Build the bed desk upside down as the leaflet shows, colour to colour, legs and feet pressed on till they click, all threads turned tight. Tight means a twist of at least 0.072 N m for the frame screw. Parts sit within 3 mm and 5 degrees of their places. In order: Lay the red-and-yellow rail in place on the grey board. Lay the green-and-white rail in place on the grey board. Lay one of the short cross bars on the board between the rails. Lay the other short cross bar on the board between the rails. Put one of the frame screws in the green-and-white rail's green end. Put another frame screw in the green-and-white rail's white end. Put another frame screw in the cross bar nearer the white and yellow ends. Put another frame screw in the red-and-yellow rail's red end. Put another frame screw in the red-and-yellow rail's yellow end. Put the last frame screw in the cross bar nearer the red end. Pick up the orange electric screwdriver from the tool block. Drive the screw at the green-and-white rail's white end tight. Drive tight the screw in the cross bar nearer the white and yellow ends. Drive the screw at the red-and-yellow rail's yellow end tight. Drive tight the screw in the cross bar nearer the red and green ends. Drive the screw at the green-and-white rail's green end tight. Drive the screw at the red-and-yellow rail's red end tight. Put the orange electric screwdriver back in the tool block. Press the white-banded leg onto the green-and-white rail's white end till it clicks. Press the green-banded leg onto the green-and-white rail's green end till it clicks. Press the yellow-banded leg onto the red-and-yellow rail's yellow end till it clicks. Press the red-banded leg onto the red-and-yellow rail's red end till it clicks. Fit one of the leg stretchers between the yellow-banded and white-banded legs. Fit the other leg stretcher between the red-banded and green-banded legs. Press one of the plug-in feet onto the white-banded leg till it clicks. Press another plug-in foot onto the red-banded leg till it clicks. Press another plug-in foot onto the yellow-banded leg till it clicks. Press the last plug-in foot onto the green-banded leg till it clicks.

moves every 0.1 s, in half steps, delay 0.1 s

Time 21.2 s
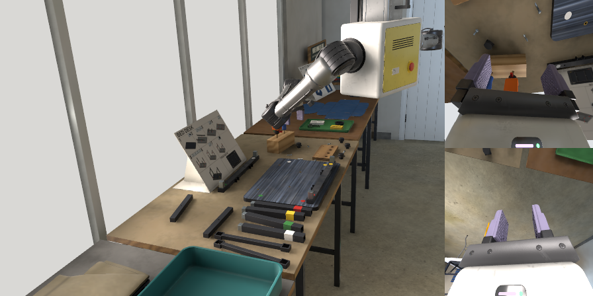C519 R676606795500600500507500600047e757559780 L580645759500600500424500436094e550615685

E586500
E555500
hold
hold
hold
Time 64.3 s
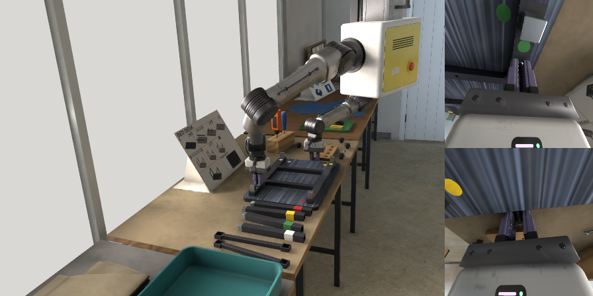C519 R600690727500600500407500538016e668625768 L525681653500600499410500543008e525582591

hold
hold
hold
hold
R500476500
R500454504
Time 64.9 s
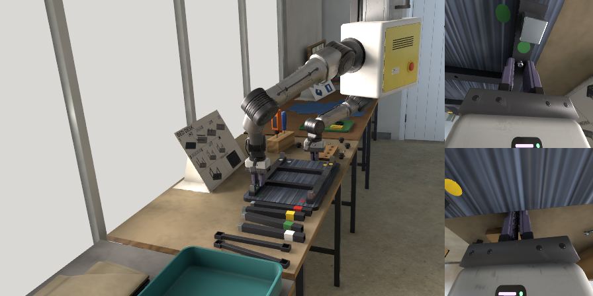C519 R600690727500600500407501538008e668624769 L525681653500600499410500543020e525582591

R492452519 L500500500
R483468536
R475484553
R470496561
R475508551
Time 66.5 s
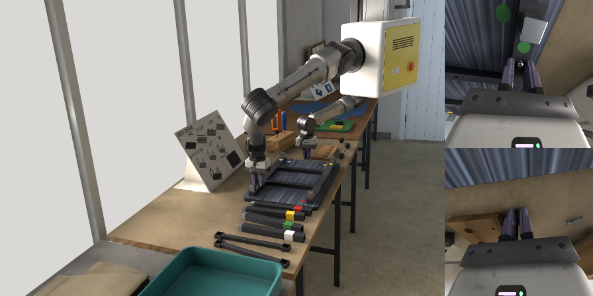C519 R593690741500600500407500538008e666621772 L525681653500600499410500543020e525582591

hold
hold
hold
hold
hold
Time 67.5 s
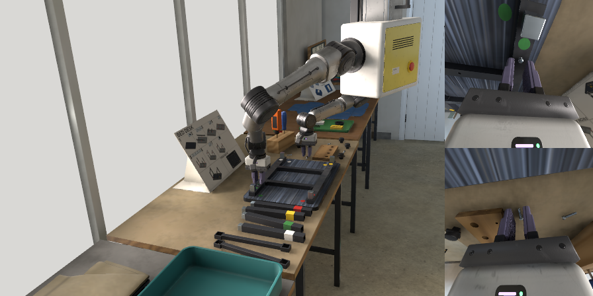C519 R592683740500600500407500538018e665619773 L525678653500600499410500543020e525580590

R496476485
R497484492 L502496500
R497492496
L500500500
hold
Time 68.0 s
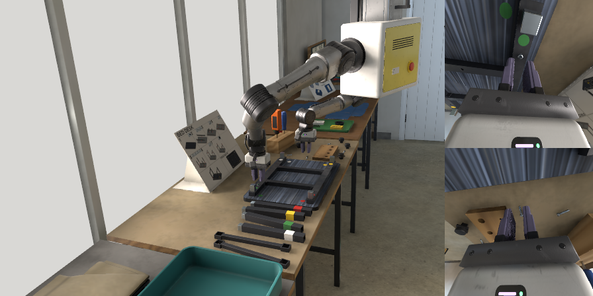C519 R591679737500600500407500538018e664619773 L525676653500600499410500543020e525579589

hold
hold
R500524500500496500500
R500546500500494500500
R502554498
R502544500500498500500
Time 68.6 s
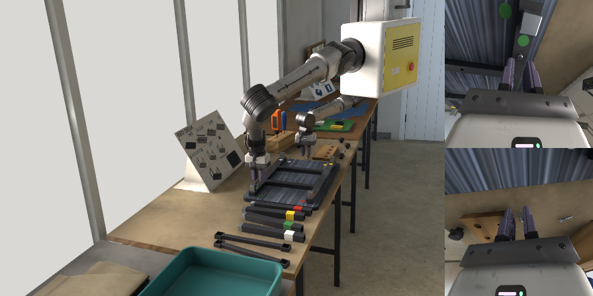C519 R592687737501600499406501535018e663621771 L525676653500600499410500543020e525579589

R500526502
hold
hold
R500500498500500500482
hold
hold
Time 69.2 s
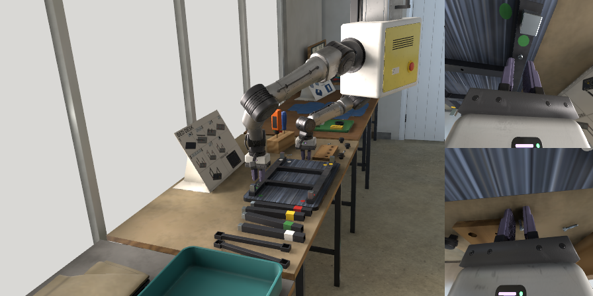C519 R592690737500600500406501535017e663622770 L525676653500600499410500543020e525579589

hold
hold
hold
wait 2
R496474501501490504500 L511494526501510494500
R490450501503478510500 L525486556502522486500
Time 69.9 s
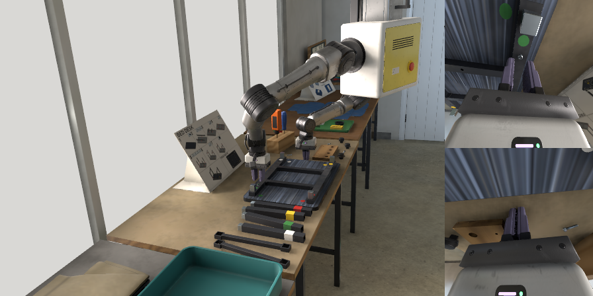C519 R592690737500600500406500535002e663621770 L525676653500600499410501544020e525579590

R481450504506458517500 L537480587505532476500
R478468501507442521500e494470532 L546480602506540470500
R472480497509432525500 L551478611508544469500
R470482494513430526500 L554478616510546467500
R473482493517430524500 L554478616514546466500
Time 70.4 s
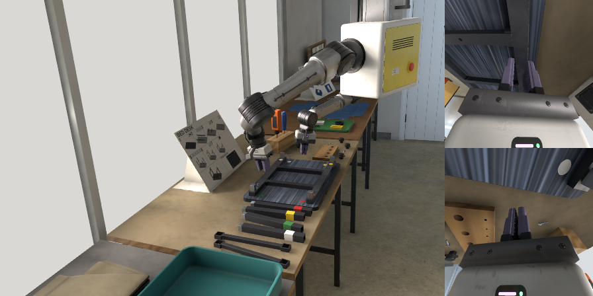C519 R586680737482598502402482489002e662614778 L536671677523597501431516570020e522592606

R473482491519430525500 L552478615516544466500
R473482493521430525500 L552476615518544466500
R473482493523432523500 L552476615522542467500
R473480493527434524500 L552476615524542467500
R471480490530434522500 L551476609526540467500e515532603
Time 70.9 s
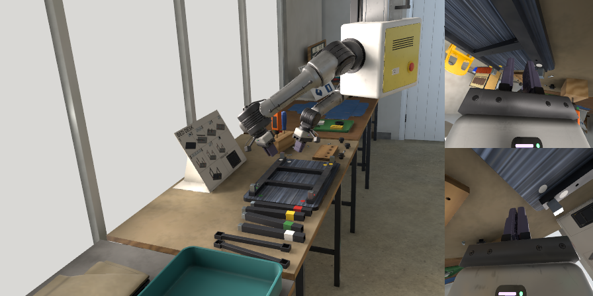C519 R579675735460592502433472431002e658607782 L549665707552585501469518594020e523604631

R471484490533436522500 L546476597524534471500
R469486490534438520500 L540480580521526476500
R471488488532446518500 L529486558516518484500
R475490491528456516500 L521490539511512489500
R481494494521466513500 L511492524509508495500
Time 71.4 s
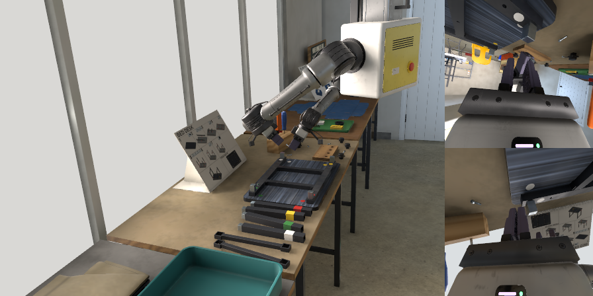C519 R572671732443582501483490402002e651600783 L560660728569572500497503600020e528609649

R487498494515478508500 L508496515504504497500
R492498497509486505500 L505498509502502498500
R494498497506492503500 L502500502
hold
R498500500500498500500
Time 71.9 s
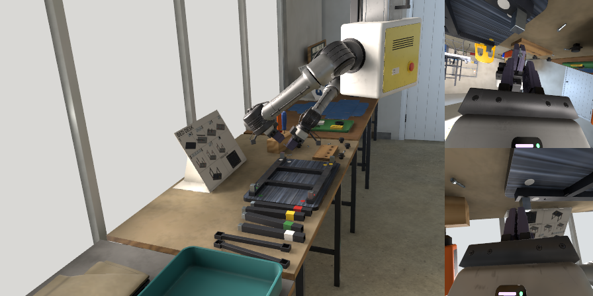C519 R569671731438579500500500400002e649598783 L561659731571571500500500600020e529610651

hold
hold
hold
hold
L512510501
L522520501
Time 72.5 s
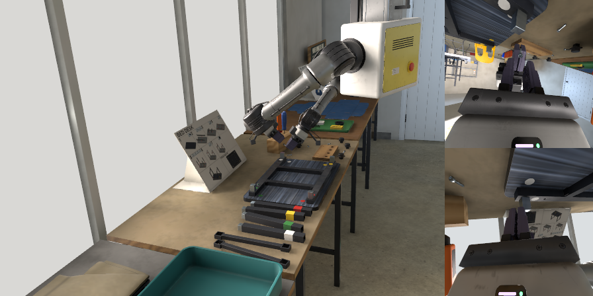C519 R569671731438579499500500400002e649598783 L561659731571571500500500600020e529610651

L526524501
L520520501500498500500
L510512499
hold
hold
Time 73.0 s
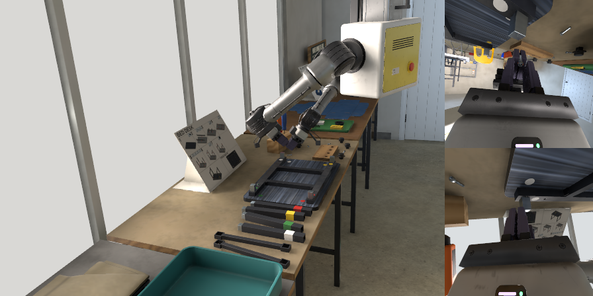C519 R569671731438579499500500400002e649598783 L566664731571571501499500600020e531613651

L500500500500500500480
hold
hold
hold
hold
L500500500
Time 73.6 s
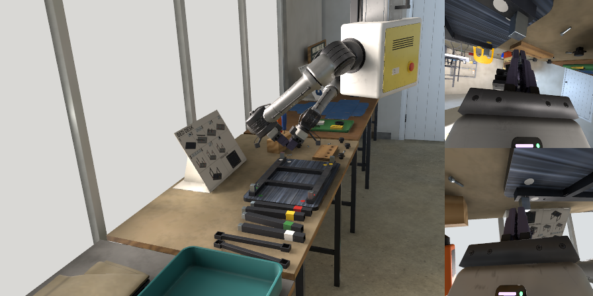C519 R569671731438579499501499400002e649598783 L566664731571571501499500600008e531613651

hold
R500500500
hold
hold
R500500500500500500514
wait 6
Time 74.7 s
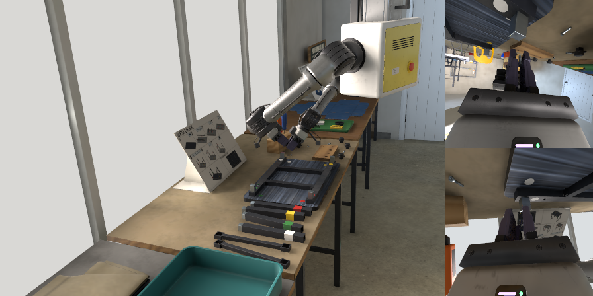C519 R569671731438579499500500400016e649598783 L566664731571571500499500600008e531613651

hold
R528500501 L485490492499500510500
R553502511499504496500 L472482480497498524500
R557510545493512479500 L470488464497498544500
R539518577489520462500 L478504453497496560500
R513524588488526448500 L480520453498496566500
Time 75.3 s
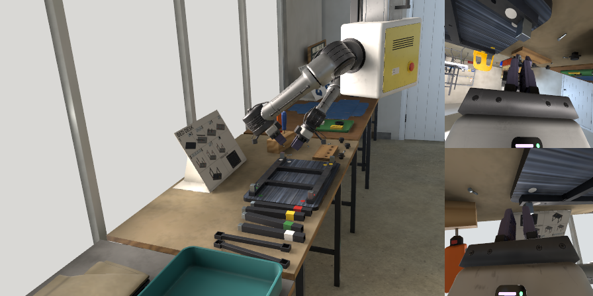C519 R578672737446584500495497400016e654593789 L561662726553585500498502600008e526607645

R496526578489526440500e448456494 L483530456498496566500
R485522559493524443500e444482477 L489536462499496558500
R483520540494520451500 L491538473500496548500
R483514526496516465500 L496538483500496532500
R488508519497512475500 L497534494500498518500
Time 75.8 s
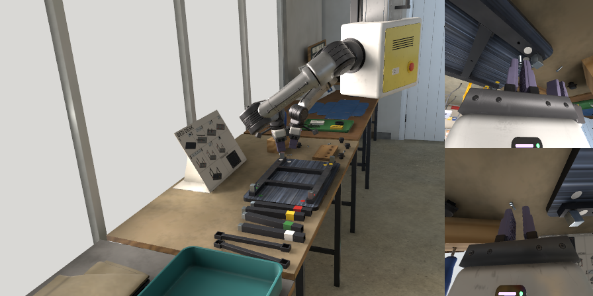C519 R576678753489599500473497404016e641587784 L558670717505600500493501600008e525607643

R493506511498508484500 L498526498
R495504507499504490500 L500518498500500502500
L500510498
hold
hold
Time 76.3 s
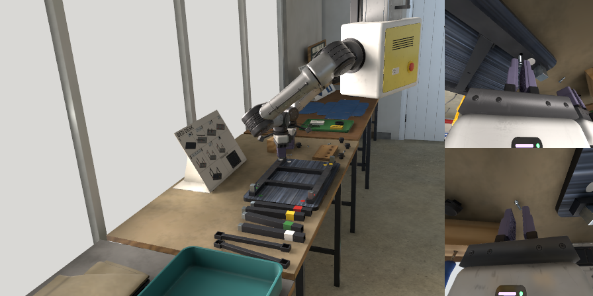C519 R574679756500600499468499405016e638588781 L558675716500600500492500600008e527609643

hold
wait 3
L500502502
L500506504
L500512502
L500516500
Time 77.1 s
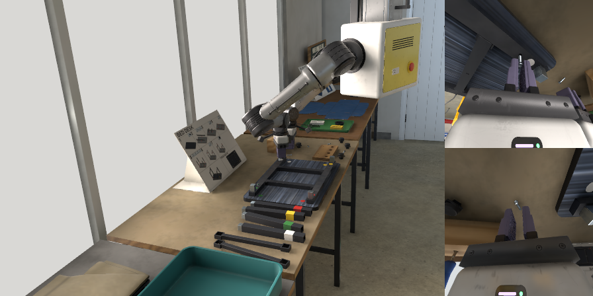C519 R574679756500600500468500405016e638588781 L558676716500600500492500600008e527609643

hold
L500504500
hold
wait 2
R494516503500504500500 L500508500
R485532506500506500500 L500514500
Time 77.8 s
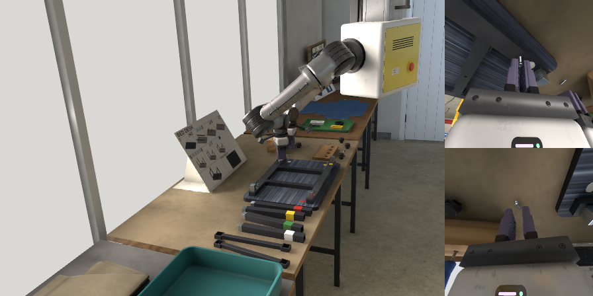C519 R574679756500600500468500405016e638589781 L558678716500600500492500600008e528610644

R481540508 L500518498
R481536508500502500500 L500516498
R483532508 L500510500
R485526504
R492516503
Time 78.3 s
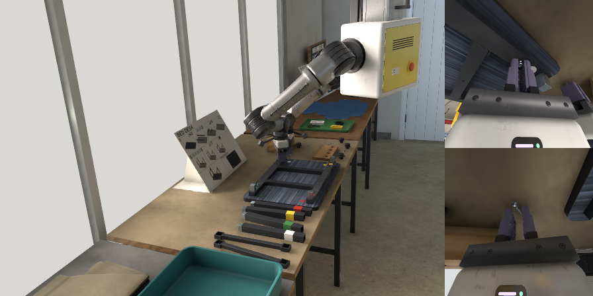C519 R570689758500600499465499406016e635596774 L558681716500600500492500600008e528611644

hold
hold
R500500502500500500484 L500504502500500500512
hold
hold
hold
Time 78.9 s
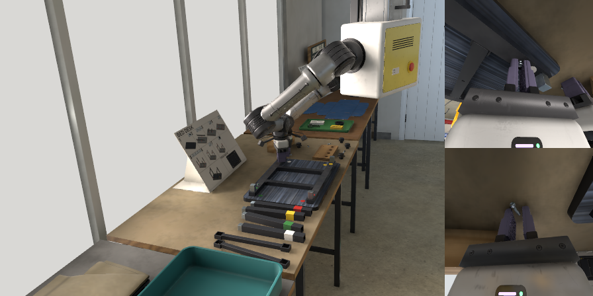C519 R569690758500600499465499406012e634597773 L558681716500600499492501600014e528611644

hold
hold
hold
hold
R508470487502506500500
R516440472500518500500e508456535
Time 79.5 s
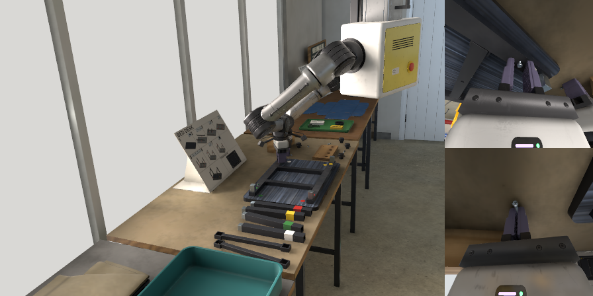C519 R570688757500600500463500407002e635595774 L558681716500600500492500600020e529611644

R533434448496540500500e519458541
R549448430490560501500e531476538 L502496500502498500500
R557464433481572504500e551496541 L510472501504494497500
R554474454473574505500e565510540 L522448505511486491500
R547482478465576504500e578520538 L544438516522468483500
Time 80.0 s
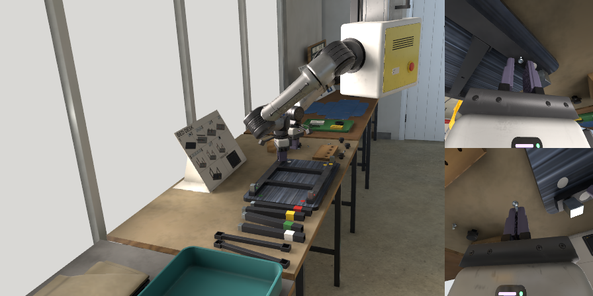C519 R581675743495599489423489437002e645590785 L560676717502600504487497599020e528610642

R542486489464574501500 L567444525530452471500
R539490493460572499500 L581456532533444464500
R537492493458570497500 L582464538533442460500
R535492496457570493500 L581470542532442456500
R535492496457568489500 L579472544528444451500
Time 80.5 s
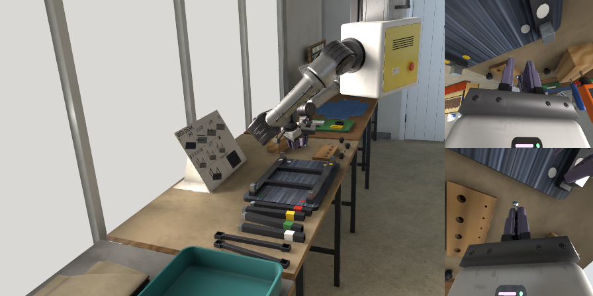C519 R591672741481591463402481503002e667597791 L579664725523590537440483578020e534618634

R532492498459560487500 L572474539522452452500
R529494498463550487500 L560478534519460458500
R520494499471538490500 L543484526514472469500
R514496500481526494500e530504502 L530490516509480479500
R508498499488516497500e518500502 L517492510506488487500
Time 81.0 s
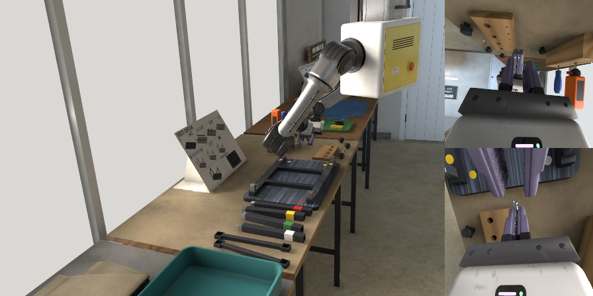C519 R597671740471580448411497545002e681602792 L593659733534573559415498553020e546628630

R504498500492510497500 L511496507503492490500
hold
L502500500
hold
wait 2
L507510511
